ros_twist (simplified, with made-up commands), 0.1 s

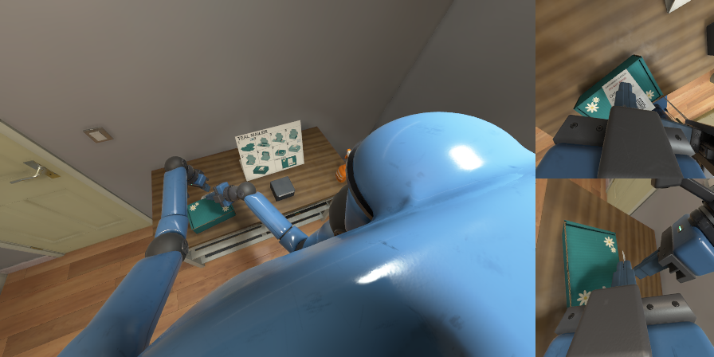R 550 -34 173, 61 58 -54, 70 -8 71, 0. L 612 -42 152, -3 -26 -97, -78 -60 18, 0. Base. Camera 89 -39 907, 45 -31 -84, -57 -82 0

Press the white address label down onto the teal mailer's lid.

right_twist: {linear: {x: 0.001, y: 0.006, z: -0.006}, angular: {x: 0.00, y: 0.00, z: 0.00}}
right_gripper: {position: 0.000}
left_twist: {linear: {x: 0.000, y: 0.000, z: 0.000}, angular: {x: 0.00, y: 0.00, z: 0.00}}
left_gripper: {position: 0.000}
cmd_vel: {linear: {x: 0.000, y: 0.000}, angular: {z: 0.00}}
